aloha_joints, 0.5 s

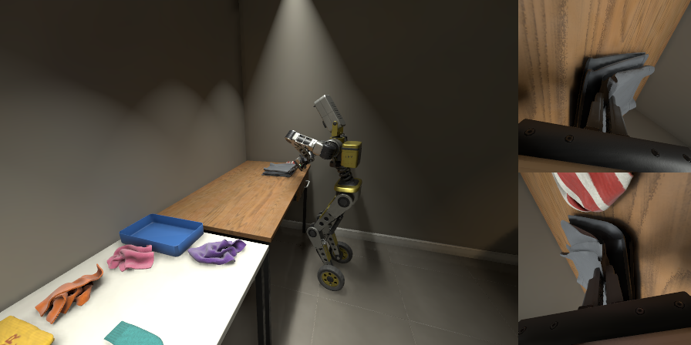R joints 81 81 -107 126 -150 25 -28, 457 -252 887, 71 36 -60, -60 -13 -79, 6. L joints 107 -10 -126 113 -136 80 56, 416 -58 886, 79 -5 -61, 61 13 78, 6. Torso joints 378. Base. Camera -311 1650 1430, 51 -81 -29, -85 -52 -3
[1.866, -0.182, -2.202, 1.971, -2.369, 1.398, 0.973, 0.06, 1.417, 1.413, -1.872, 2.194, -2.620, 0.438, -0.480, 0.06, 0.378, 0.000, 0.000, 0.000]

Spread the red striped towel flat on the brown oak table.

[1.867, -0.180, -2.203, 1.975, -2.371, 1.398, 0.975, 0.24, 1.416, 1.413, -1.872, 2.193, -2.619, 0.437, -0.480, 0.24, 0.379, 0.000, 0.000, 0.000]
